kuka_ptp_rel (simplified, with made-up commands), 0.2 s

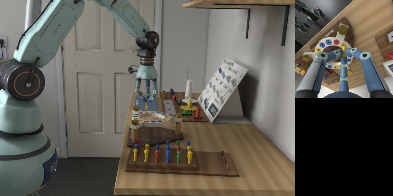R joints -37 22 101 -7 50 18, 381 294 148, 1 1 -100, 92 39 1, 7, tips 0 -10 146, 10 6 146, -11 7 146. Torso joints 243. Base. Camera 350 -990 485, 2 97 -25, 100 -2 2

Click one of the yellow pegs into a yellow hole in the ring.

PTP_REL {A1 0.10, A2 0.14, A3 1.19, A4 0.07, A5 -1.99, A6 -0.04}
GRIP(0.0)
